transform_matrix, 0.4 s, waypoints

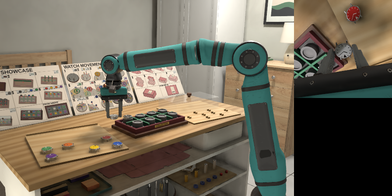R 725 80 99, 0 1 -100, 76 65 0, 43. Base. Camera 47 1175 485, 42 -88 -23, -90 -43 1
matrix: -0.654 0.756 -0.003 0.725 0.756 0.654 0.005 0.080 0.006 0.001 -1.000 0.099; gripper: 0.043
base: 0.000 0.000 0.000

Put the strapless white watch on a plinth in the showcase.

matrix: -0.851 0.526 0.004 0.695 0.526 0.851 0.001 -0.050 -0.003 0.003 -1.000 0.098; gripper: 0.040
